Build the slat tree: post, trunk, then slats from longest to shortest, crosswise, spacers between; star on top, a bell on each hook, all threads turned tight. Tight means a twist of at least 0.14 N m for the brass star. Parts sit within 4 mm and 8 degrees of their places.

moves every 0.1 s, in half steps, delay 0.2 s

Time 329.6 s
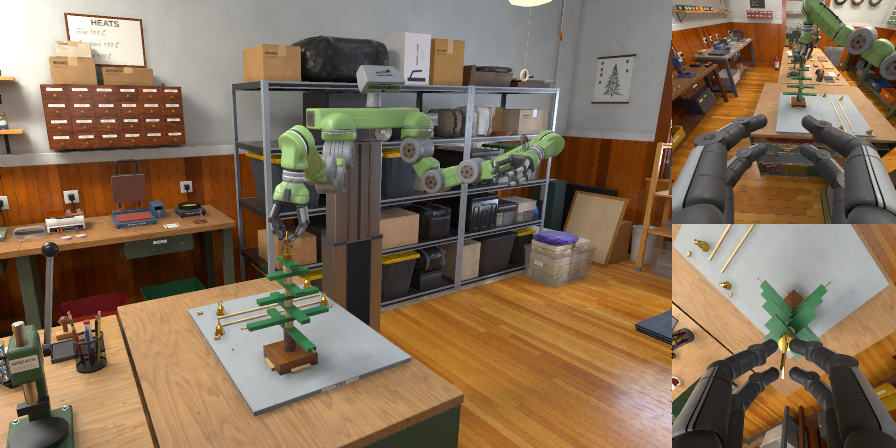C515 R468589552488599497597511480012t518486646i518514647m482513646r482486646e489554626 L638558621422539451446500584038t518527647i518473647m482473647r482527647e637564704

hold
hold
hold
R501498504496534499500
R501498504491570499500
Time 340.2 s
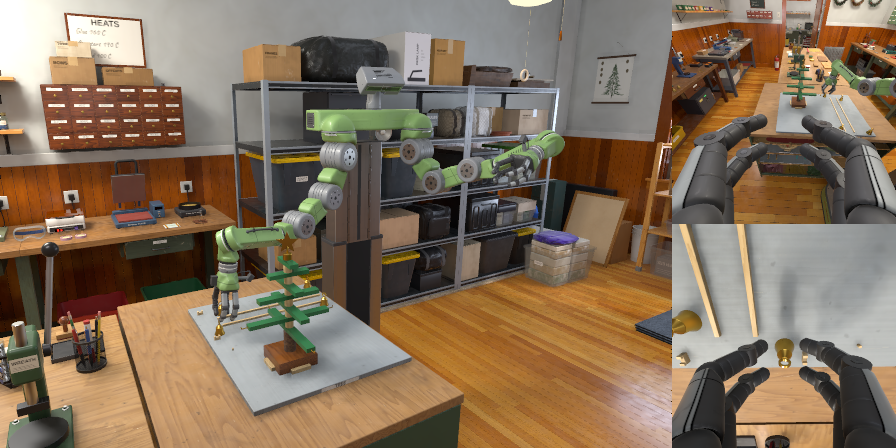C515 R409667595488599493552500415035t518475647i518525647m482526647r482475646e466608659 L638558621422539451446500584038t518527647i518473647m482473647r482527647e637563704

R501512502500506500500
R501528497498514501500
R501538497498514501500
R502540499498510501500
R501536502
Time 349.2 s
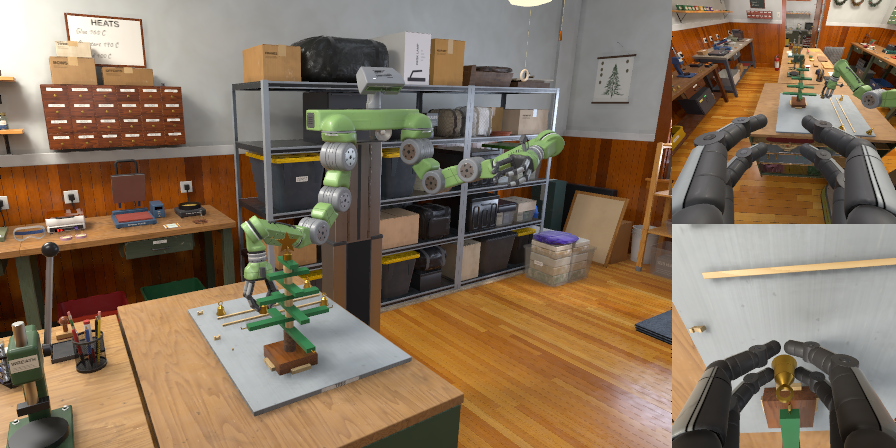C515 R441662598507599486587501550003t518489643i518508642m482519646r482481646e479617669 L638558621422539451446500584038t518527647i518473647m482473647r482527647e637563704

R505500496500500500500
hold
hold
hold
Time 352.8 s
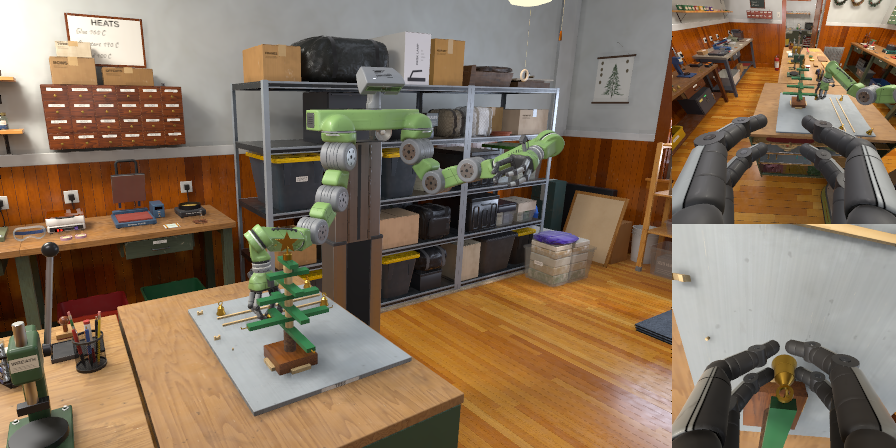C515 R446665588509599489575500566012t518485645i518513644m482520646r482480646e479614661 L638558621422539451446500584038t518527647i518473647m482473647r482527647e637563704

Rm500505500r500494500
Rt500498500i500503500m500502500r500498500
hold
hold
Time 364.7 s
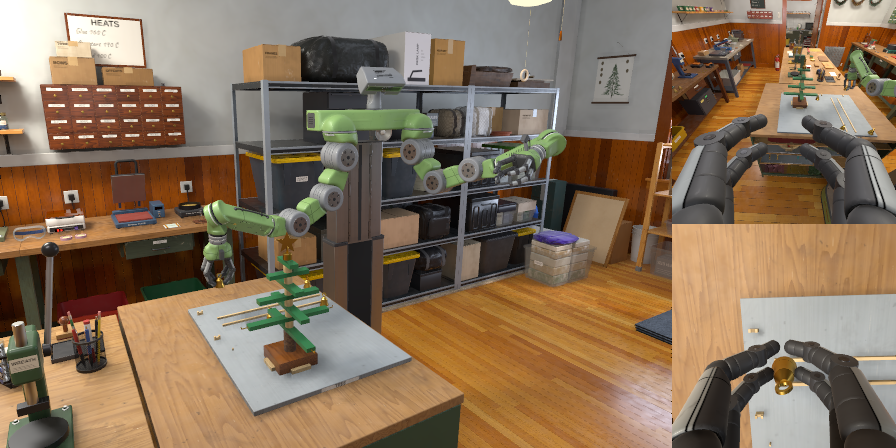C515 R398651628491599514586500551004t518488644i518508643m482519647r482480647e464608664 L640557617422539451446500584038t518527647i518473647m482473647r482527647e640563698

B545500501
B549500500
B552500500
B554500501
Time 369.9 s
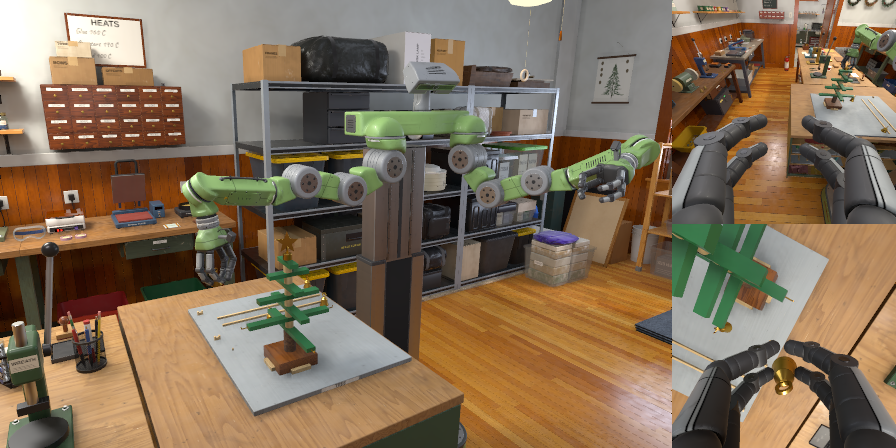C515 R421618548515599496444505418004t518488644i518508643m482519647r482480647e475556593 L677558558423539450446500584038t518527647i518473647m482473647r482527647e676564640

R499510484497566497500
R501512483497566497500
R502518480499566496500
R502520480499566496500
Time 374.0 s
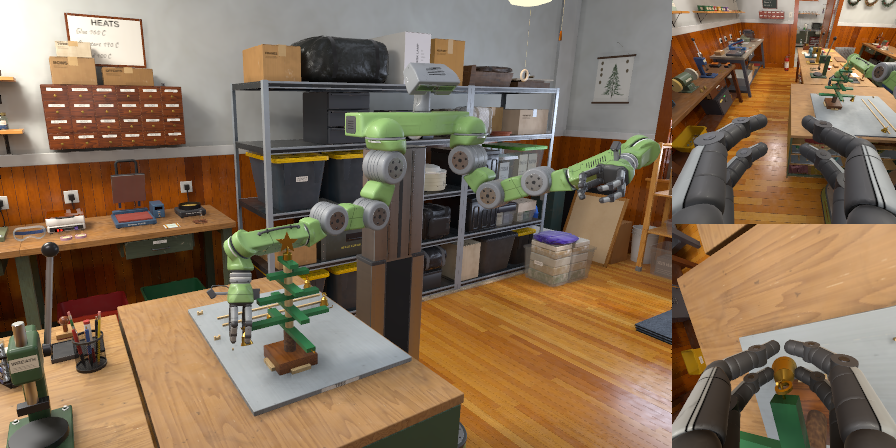C515 R435655533501593463471536589004t518488644i518508643m482519647r482480647e496587603 L677558558423539450446500584038t518527647i518473647m482473647r482527647e676564640

hold
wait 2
Rm500488495
R499496504t500496501i500504501m500492497r500508497
R497496510t500489502i500513503m500501499r500499499
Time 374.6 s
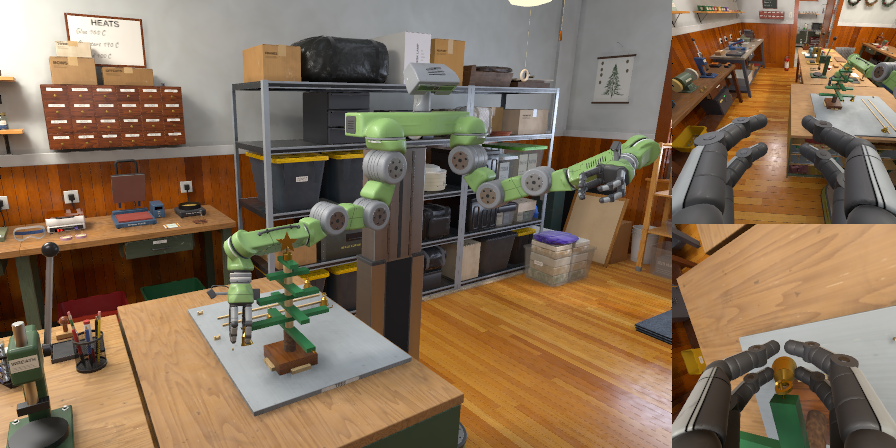C515 R435655533501593463471536589004t518488644i518508643m482519647r482480647e496587603 L677558558423539450446500584038t518527647i518473647m482473647r482527647e676564640

R494496515t500484503i500519504m500508500r500492500
R494496515t500487502i500517503m500509500r500491500
R496496512i500510501m500508500r500492500
R497498510m500504500r500496500
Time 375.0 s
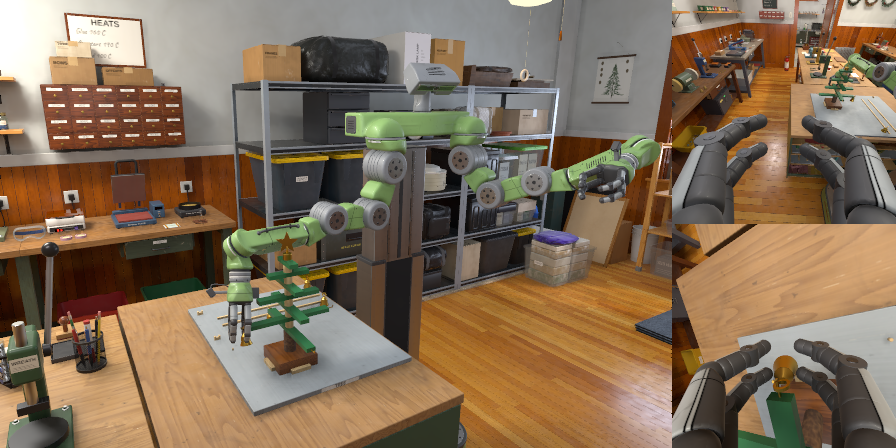C515 R434655535501593463471536589035t518474646i518525646m482526646r482475646e495587604 L677558558423539450446500584038t518527647i518473647m482473647r482527647e676564640

Rm500501500
hold
hold
hold
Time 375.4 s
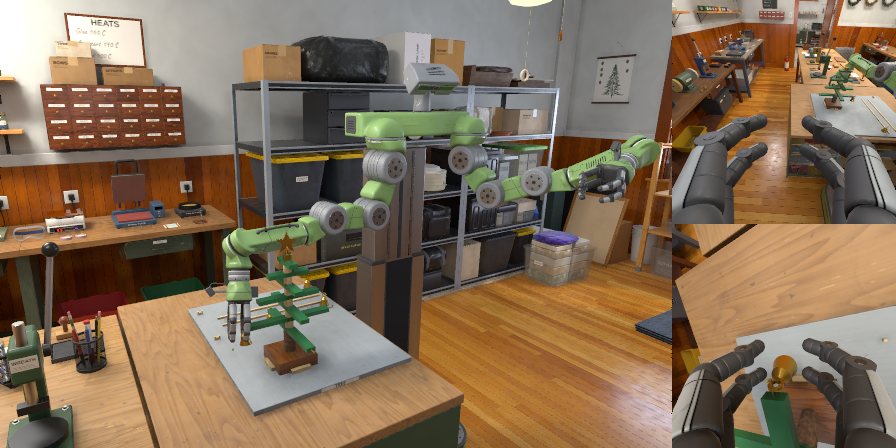C515 R434655536501593463471536589042t518471647i518529646m482529646r482471646e495587604 L677558558423539450446500584038t518527647i518473647m482473647r482527647e676564640

hold
hold
hold
R488494496
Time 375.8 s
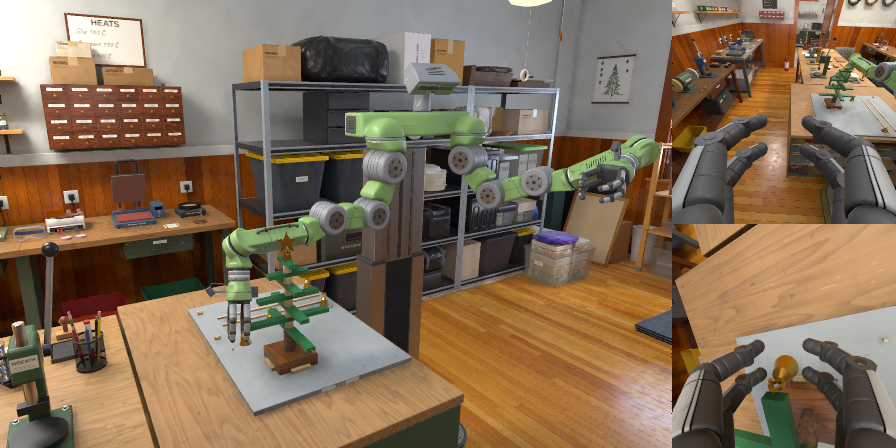C515 R434655536501593463471536589042t518471647i518529646m482529646r482471646e495587604 L677558558423539450446500584038t518527647i518473647m482473647r482527647e676564640

R475490487
R462486481
R459480480t500503500i500498500m500498500r500502500
R465462482i500497500m500497500r500503500
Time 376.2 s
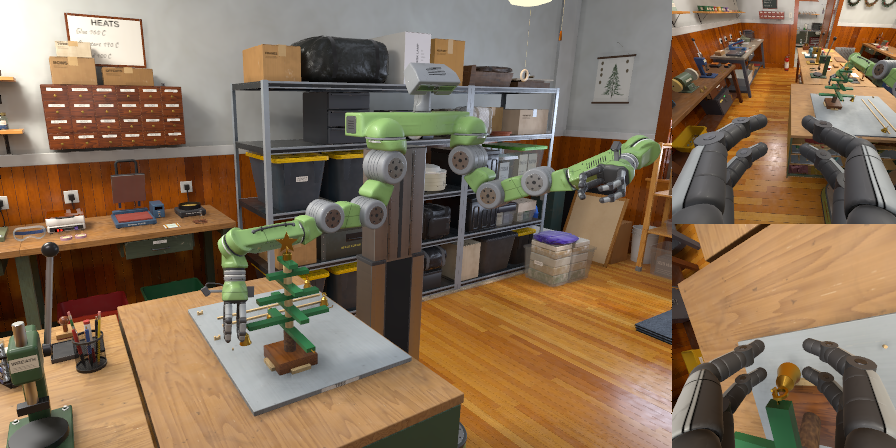C515 R429654533502593463471536589042t518471647i518529646m482529646r482471646e490584601 L677558558423539450446500584038t518527647i518473647m482473647r482527647e676564640

R473448488t500506498i500492498m500492498r500508498
R483452493t500501500i500499500m500500501r500500501
R490466497t500504499i500496499m500496499r500504499
R496482499t500499501i500502501m500501501r500499501
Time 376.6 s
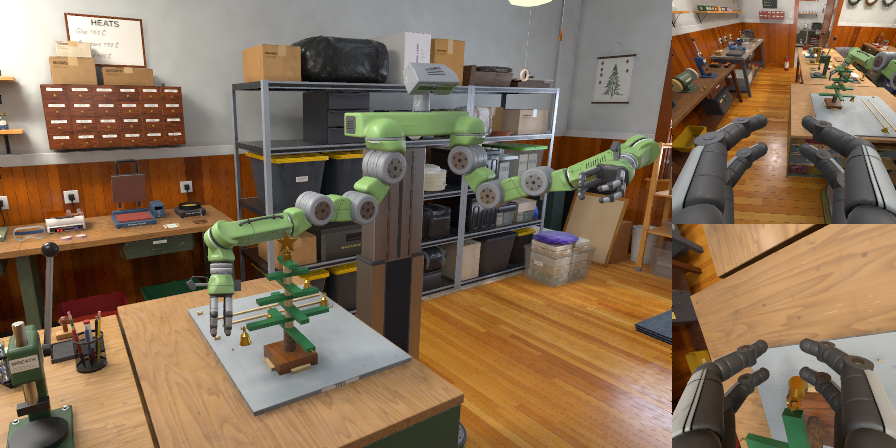C515 R423646530502593463471536589032t518476646i518524646m482524645r482476645e485578598 L676558558423539450446500584038t518527647i518473647m482473647r482527647e676564640

hold
hold
hold
hold
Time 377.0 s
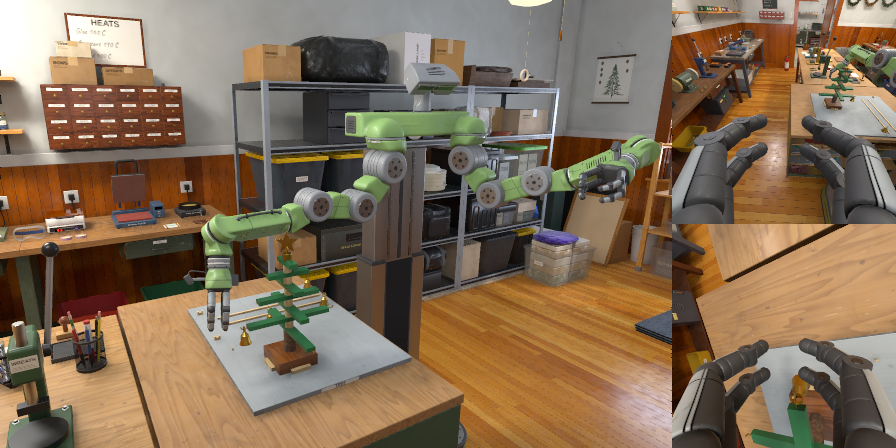C515 R422644529501593463471536589034t518475647i518525646m482525646r482475646e484575597 L677558558423539450446500584038t518527647i518473647m482473647r482527647e676564640

R501496504 B501502496
B504506488
B507510479
B510514471
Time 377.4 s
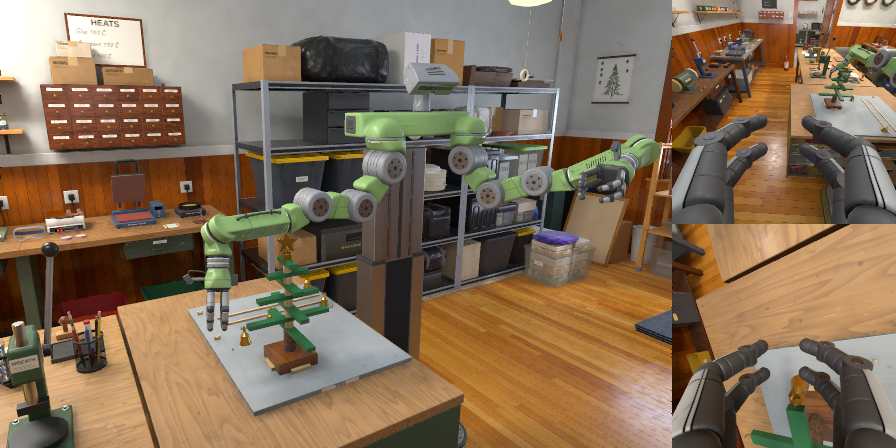C515 R420644532501593463472536589034t518475647i518525646m482525646r482475647e484575598 L676558556422540452447500585038t518527647i518473647m482473647r482527647e676564638

B513519463
B516523455
B519525448
B521528441
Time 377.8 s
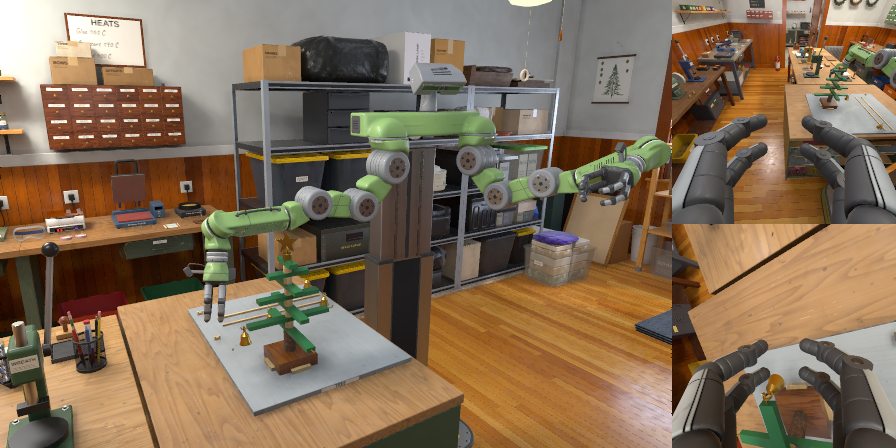C515 R415644548497593463482536592034t518475647i518525646m482525646r482475647e485575608 L671558545417539460457500590038t518527647i518473647m482473647r482527647e681564627

B523531435
B525533430
B527535425
B528537422
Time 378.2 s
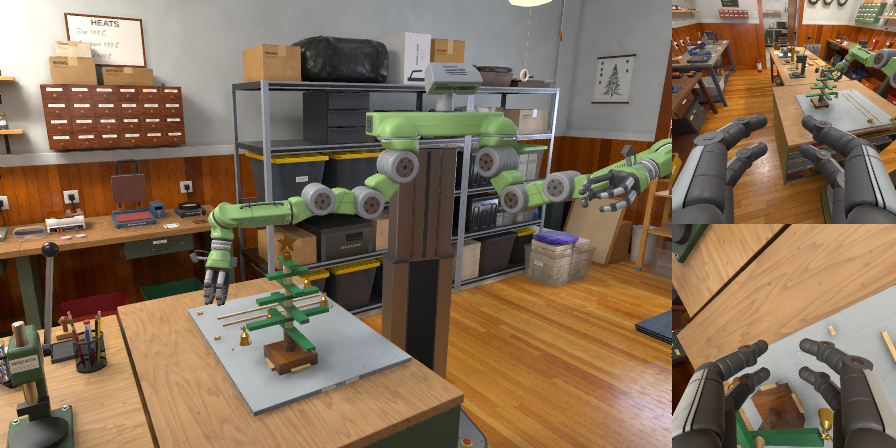C515 R409644578490593464500536593034t518475647i518525646m482525646r482475647e488575623 L660558527411539477474500597038t518527647i518473647m482473647r482527647e684564605

B529539419
B530539417
B531539416
B531539417
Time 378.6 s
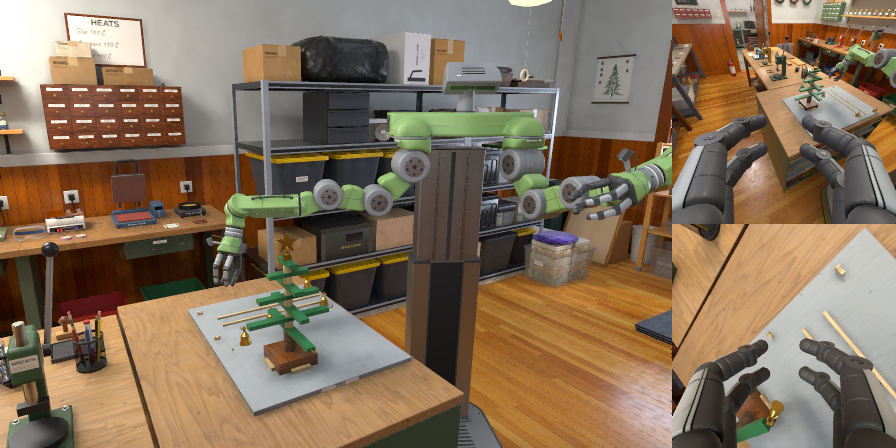C515 R410643618482593468522536591034t518475647i518525646m482525646r482475647e498575643 L642558508408539499498500600038t518527647i518473647m482473647r482527647e684564578

B530540417
B529538419
B528537422
B527535426
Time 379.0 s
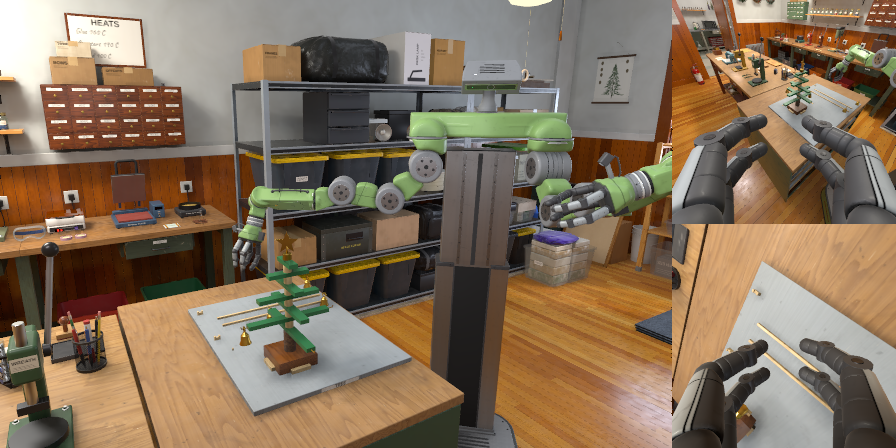C515 R420643656474593473544536583034t518475647i518525646m482525646r482475647e511575659 L618558493411539521523500597038t518527647i518473647m482473647r482527647e676564551

B525533431
B523531435
B521529441
B519525448
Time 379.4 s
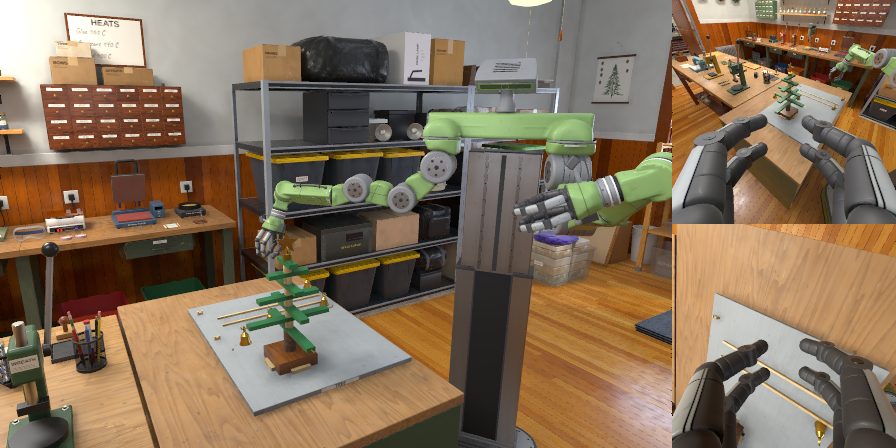C515 R434643683470593479558536573034t518475647i518525646m482525646r482475647e522575668 L598558486416539537541500591038t518527647i518473647m482473647r482527647e667564535

B516521455
B513518463
B509514471
B507510480
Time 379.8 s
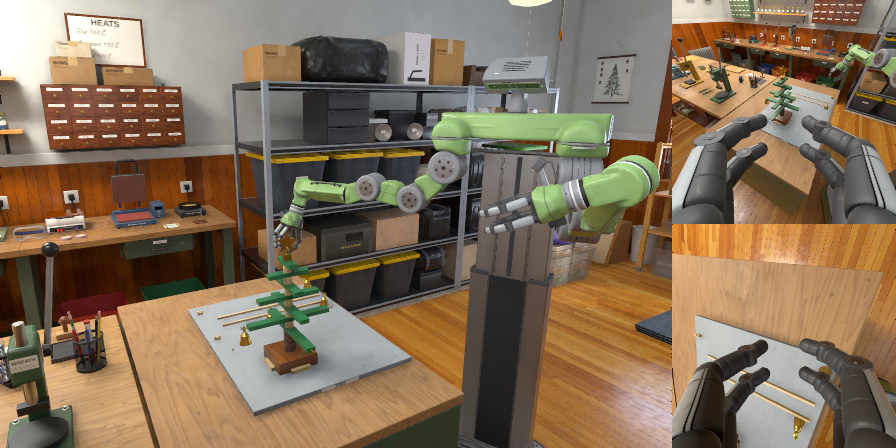C515 R449643703467593483568536563034t518475647i518525646m482525646r482475647e535575675 L581558483423539550554500584038t518527647i518473647m482473647r482527647e656564520

B504506488
hold
hold
hold
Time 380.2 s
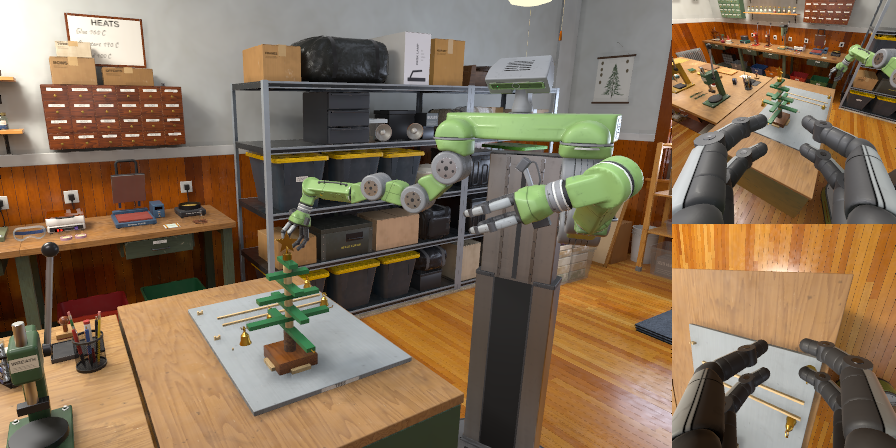C515 R455643709466593485572536560034t518475647i518525646m482525646r482475647e540575677 L575558483425539554558500581038t518527647i518473647m482473647r482527647e651564514

hold
hold
hold
R507498496502486499500
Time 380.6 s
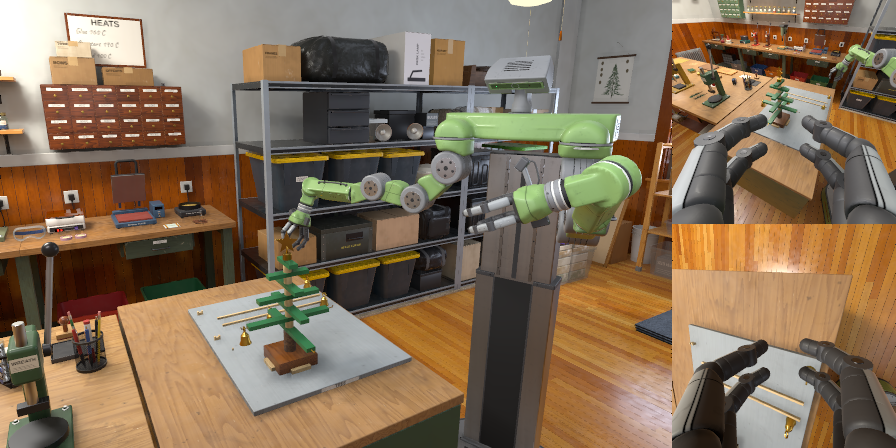C515 R455644709466593485572536560034t518475647i518525646m482525646r482475647e540575677 L575558483425539554558500581038t518527647i518473647m482473647r482527647e651564514

R510498492503470497500
R511498488505454496500
R514500485507442496500
R517500482509436497500
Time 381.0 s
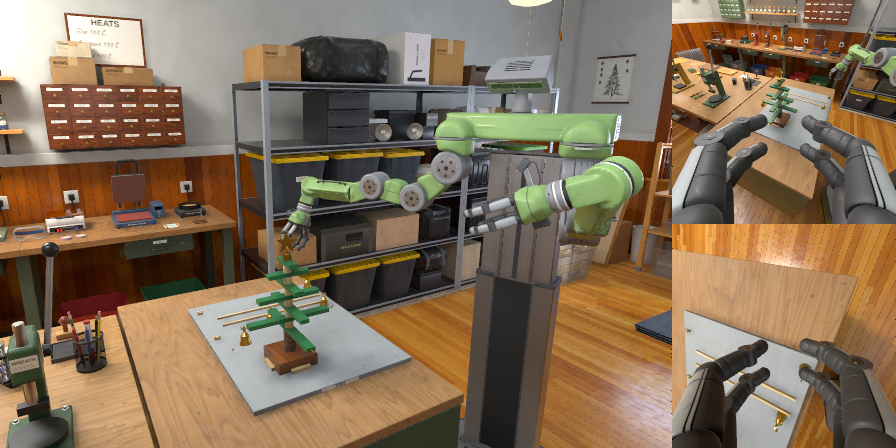C515 R456643708470594482563534570034t518475647i518525646m482525646r482475647e539574677 L576558483425539554558500581038t518527647i518473647m482473647r482527647e651564514

R518496479509436497500
R518496477509434497500
R518496477508434499500
R519498477509434501500
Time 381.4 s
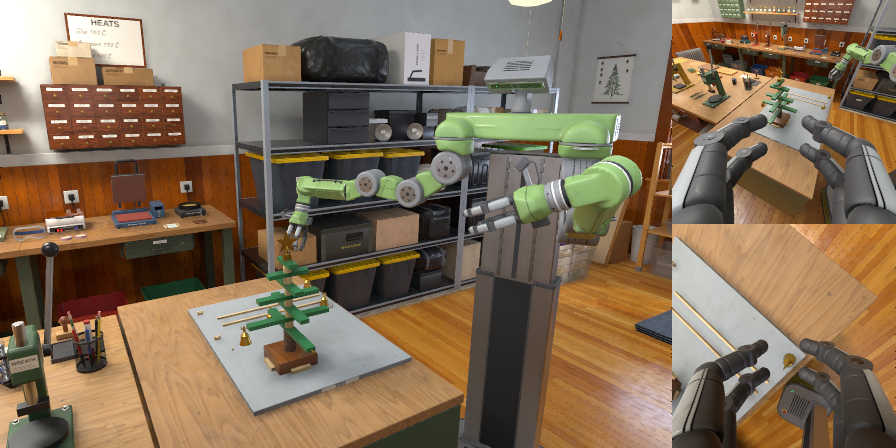C515 R459644703484596477518526595034t518475647i518525646m482525646r482475647e535571678 L575558483425539554558500581038t518527647i518473647m482473647r482527647e651564514

R519498477509434501500
R519498477509434501500
R519500477507434502500
R519500477507434502500
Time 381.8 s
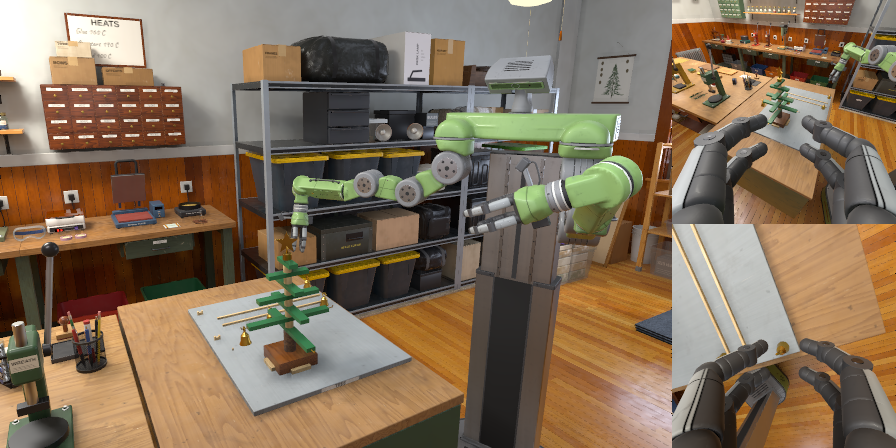C515 R463644698494597478470519593034t518475647i518525646m482525646r482475647e533572675 L576558483425539554558500581038t518527647i518473647m482473647r482527647e651564514

R518500477506434504500
R519502477506434504500
R519504477505434503500
R517504475503434501500
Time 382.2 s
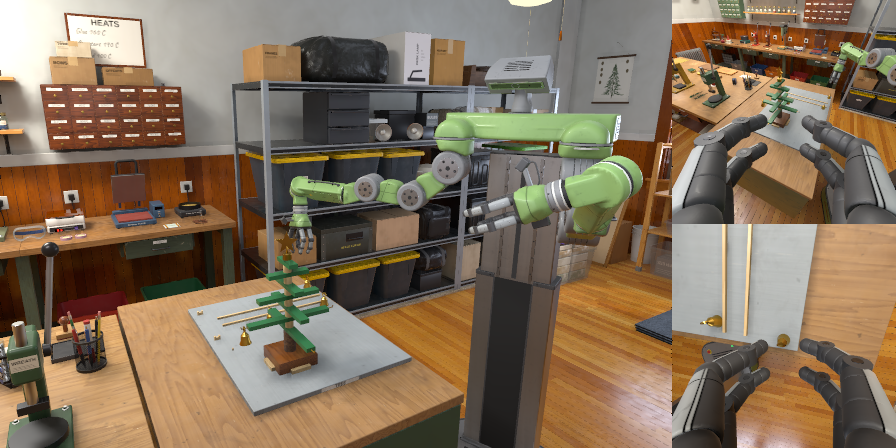C515 R466644694501598482433514573034t518475647i518525646m482525646r482475647e534575672 L575558483425539554558500581038t518527647i518473647m482473647r482527647e651564514

R517506475503434501500
R517508475503434501500
R517508475503434501500
R517508475501434502500
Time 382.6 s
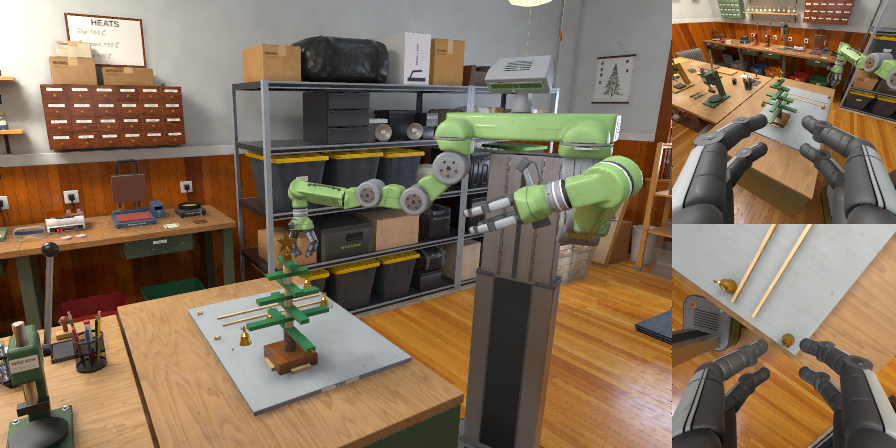C515 R469646689507599487406511532034t518475647i518525646m482525646r482475647e535580667 L575558483425539554558500581038t518527647i518473647m482473647r482527647e651564514

R519510475501434502500
R518510477503432503500
R517510475503432503500
R517510475501434502500
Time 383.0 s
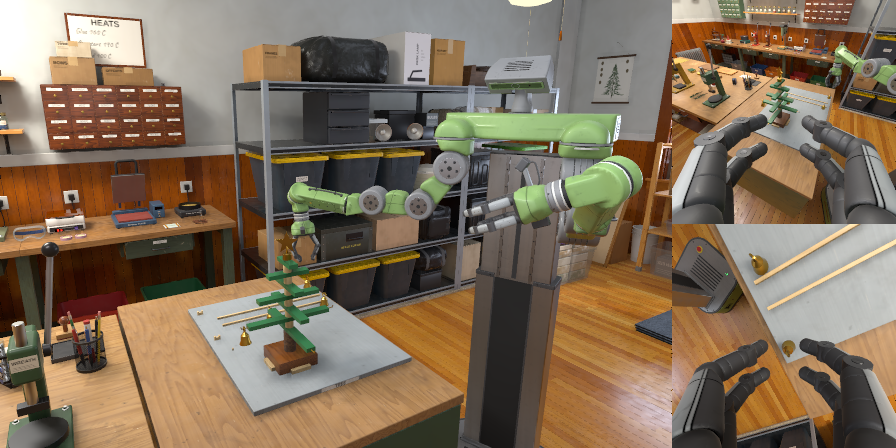C515 R472648684511599493402509484034t518475647i518525646m482525646r482475647e537585662 L575558483425539554558500581038t518527647i518473647m482473647r482527647e651564514

R517508475501434502500
R518510477501434502500
R518510477501434502500
R519510475499434503500
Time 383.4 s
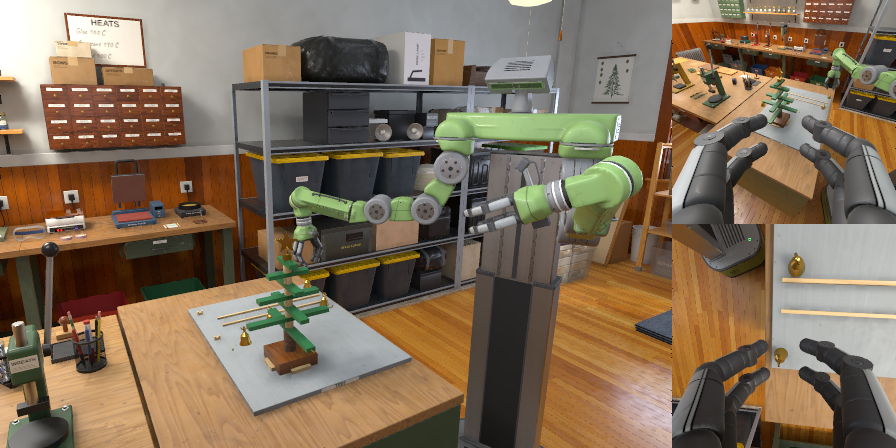C515 R475651678510599500426508434034t518475647i518525646m482525646r482475647e543594655 L575558483425539554558500581038t518527647i518473647m482473647r482527647e651564514

R519508475499434503500
R517508475499432503500
R518510477498432501500
R518510477498434501500
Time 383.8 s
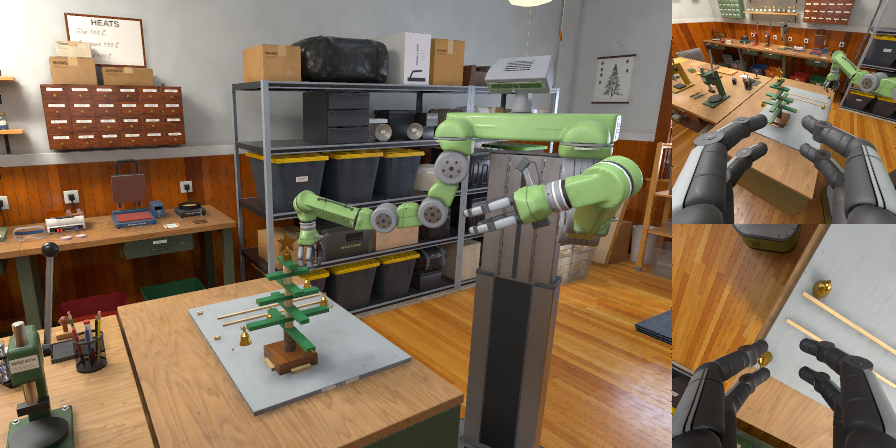C515 R478653672507600504467506406034t518475647i518525646m482525646r482475647e548601651 L576558483425539554558500581038t518527647i518473647m482473647r482527647e651564514

R518510477499434503500
R518510477499434503500
R518510477498434501500
R518510477496432501500
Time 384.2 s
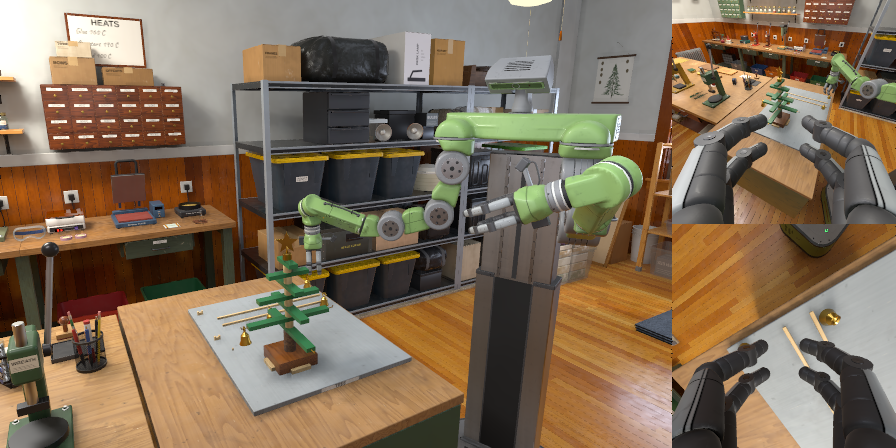C515 R481655668504600506509505401034t518475647i518525646m482525646r482475647e552606649 L575558483425539554558500581038t518527647i518473647m482473647r482527647e651564514

R518510477496432501500
R518510477497434499500
R518510477497434499500
R518510477496434499500
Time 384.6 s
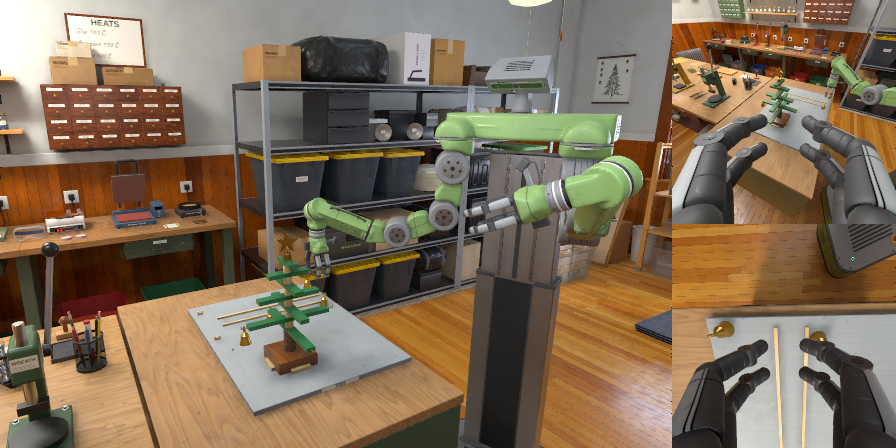C515 R485658662500600505561503421034t518475647i518525646m482525646r482475647e558612646 L576558483425539554558500581038t518527647i518473647m482473647r482527647e651564514

R517510475496432499500
R515510476497432499500
R516510478497434499500
R516510480497440499500
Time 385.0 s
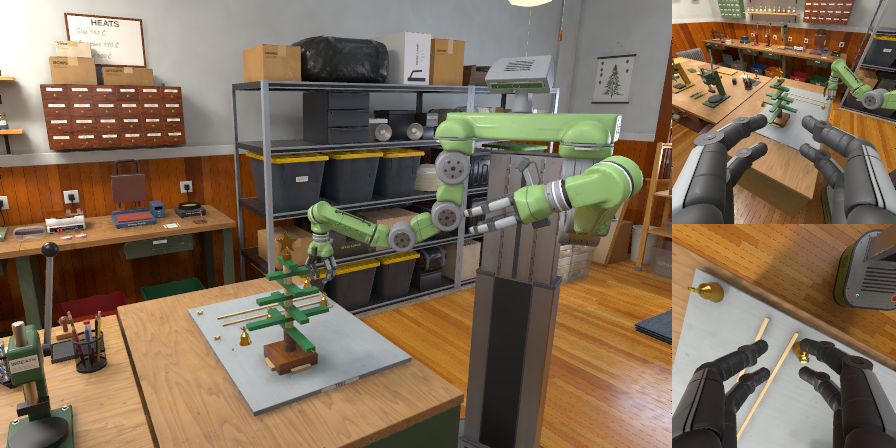C515 R488661657499600502592501460034t518475647i518525646m482525646r482475647e562616644 L576558483425539554558500581038t518527647i518473647m482473647r482527647e651564514

R515512482497448499500
R509522489497464499500
R506530494500482500500
R504520499500494500500
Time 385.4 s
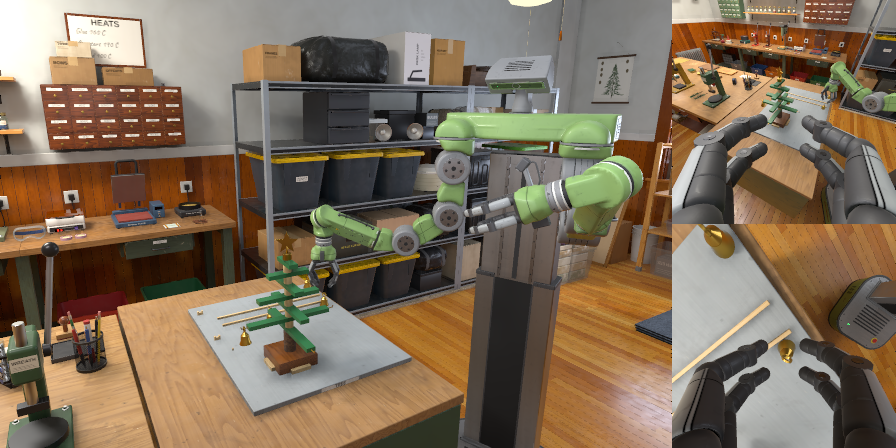C515 R490664653500600500600500497034t518475647i518525646m482525646r482475647e564619643 L576558483425539554558500581038t518527647i518473647m482473647r482527647e651564514

R503506501
hold
hold
R503514501501508502500
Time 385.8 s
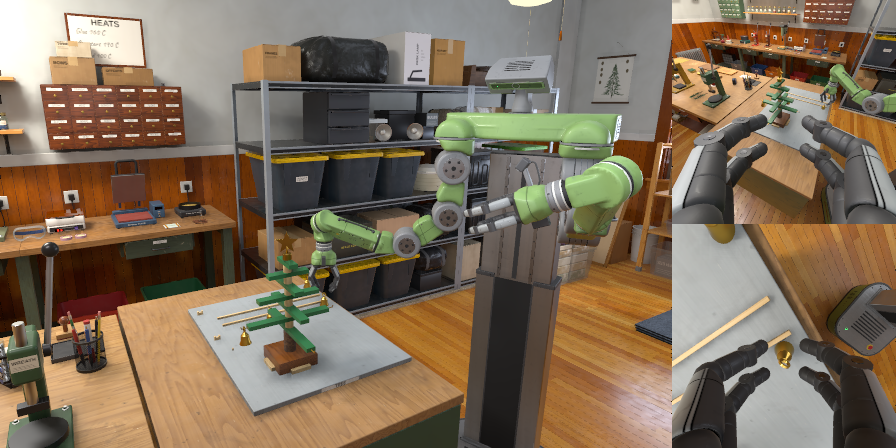C515 R490667653500600500600500500034t518475647i518525646m482525646r482475647e565620642 L576558483425539554558500581038t518527647i518473647m482473647r482527647e651564514

R505530503501516502500
R505538503498514501500
R503538501498508501500
R503532501
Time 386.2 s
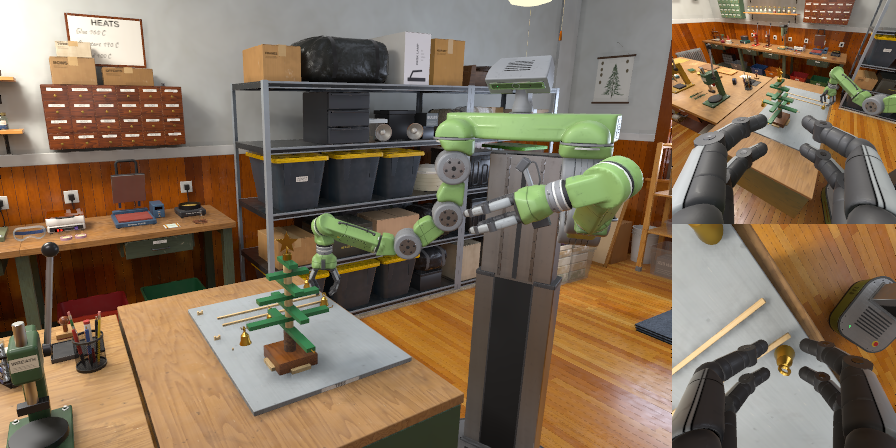C515 R491671653500600500600500493034t518475647i518525646m482525646r482475647e566621642 L576558483425539554558500581038t518527647i518473647m482473647r482527647e651564514

R503524501
R503514501
hold
hold
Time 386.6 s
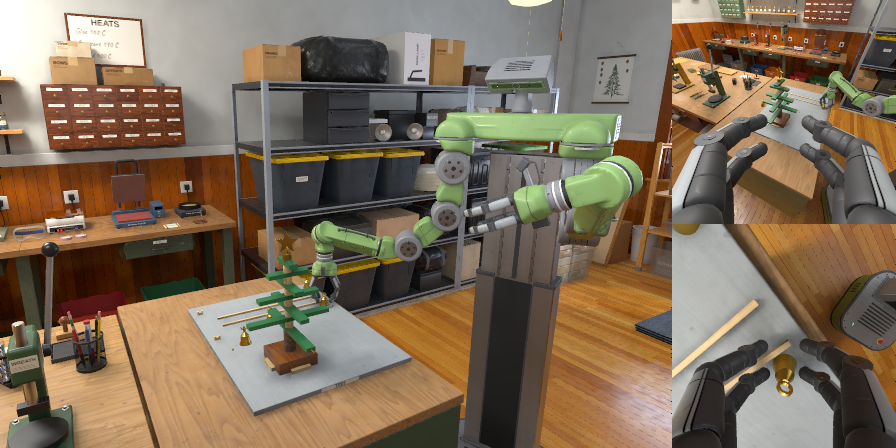C515 R491678653500600500600500490034t518475647i518525646m482525646r482475647e567623642 L576558483425539554558500581038t518527647i518473647m482473647r482527647e651564514

Rt500503500i500498500m500497500r500503500
Rt500508500i500492500m500492500r500508500
Rt500511500i500488500m500488500r500512500
Rt500502499i500498499m500497499r500503499
Rt500502498i500495498m500494497r500506497
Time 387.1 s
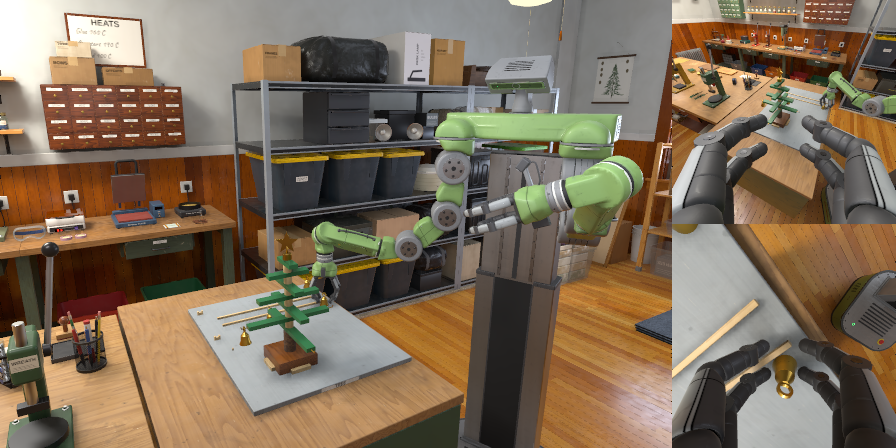C515 R491678653500600500600500490029t518478647i518523646m482522647r482478647e567623642 L576558483425539554558500581038t518527647i518473647m482473647r482527647e651564514

Rt500504497i500492496m500488495r500511495
Rt500507498i500491497m500487496r500513496
Rt500505499m500488496r500512496
hold
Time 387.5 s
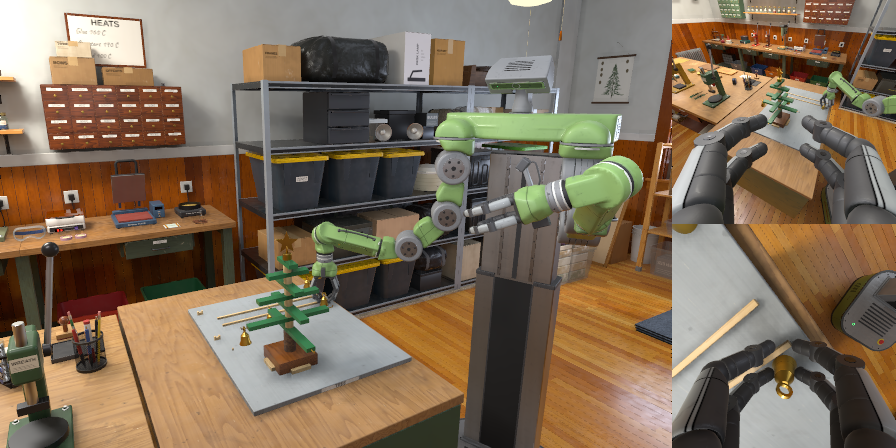C515 R491678653500600500600500490014t518485645i518515645m482519646r482481646e567623642 L576558483425539554558500581038t518527647i518473647m482473647r482527647e651564514

hold
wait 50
R503476501
R502450499
R501430491500502500500
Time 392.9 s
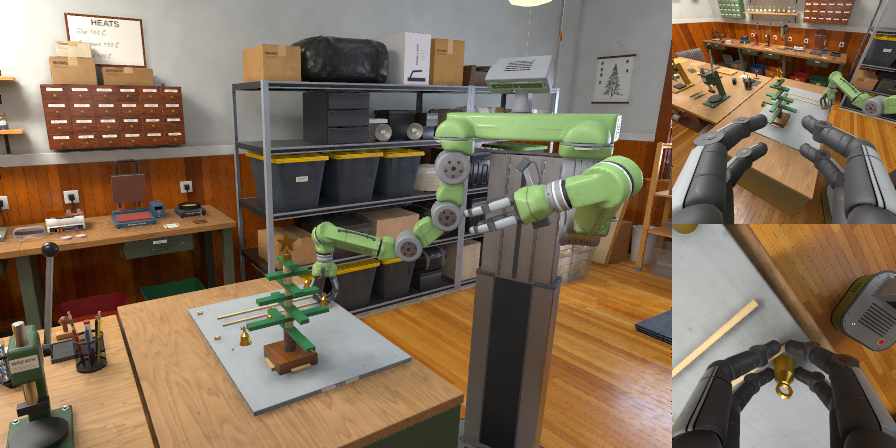C515 R491678653500600500600500490004t518489644i518509643m482519646r482481646e567623642 L576558483425539554558500581038t518527647i518473647m482473647r482527647e651564514

R499426477500504500500
R494442445499510498500
R488464413499516498500
R486478397499520498500
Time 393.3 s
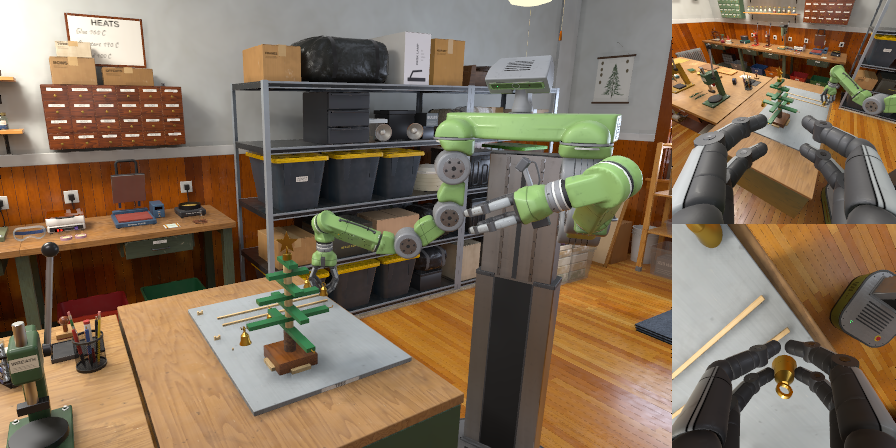C515 R490664650499600500599501488004t518489644i518509643m482519646r482481646e565618641 L576558483425539554558500581038t518527647i518473647m482473647r482527647e651564514

R489480392498522501500
R497478391498522501500
R508478392498520501500
R524478395498520501500
